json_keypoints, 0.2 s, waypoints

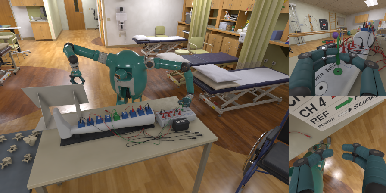R 370 -342 259, -1 2 -100, 0 -100 -2, 19, tips 0 -18 130, 12 17 131, -12 18 130. L 267 579 113, 93 -36 4, -36 -93 -8, 2, tips 0 11 129, 12 -8 131, -12 -9 131. Base. Camera 1587 462 912, -86 -15 -49, -18 98 2
{"right": {"points": [370.8, -343.9, 378.7, 369.9, -322.8, 259.0, 370.0, -361.3, 258.4], "thumb": [0.0, -18.2, 129.7], "index": [11.5, 17.1, 130.8], "middle": [-11.5, 17.7, 130.4]}, "left": {"points": [155.3, 622.3, 108.7, 263.2, 568.8, 112.2, 271.2, 589.7, 114.0], "thumb": [0.0, 11.0, 129.3], "index": [11.5, -7.8, 130.6], "middle": [-11.5, -9.0, 131.1]}, "base": [0.0, 0.0, 0.000]}

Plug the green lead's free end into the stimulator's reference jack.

{"right": {"points": [370.9, -343.8, 378.7, 369.9, -322.5, 259.1, 370.0, -361.3, 258.5], "thumb": [0.0, -19.0, 129.7], "index": [11.5, 16.8, 130.8], "middle": [-11.5, 17.6, 130.5]}, "left": {"points": [156.1, 622.9, 102.4, 264.5, 570.5, 106.2, 271.6, 589.1, 108.1], "thumb": [0.0, -3.9, 119.2], "index": [11.5, 4.1, 123.5], "middle": [-11.5, 3.9, 123.0]}}
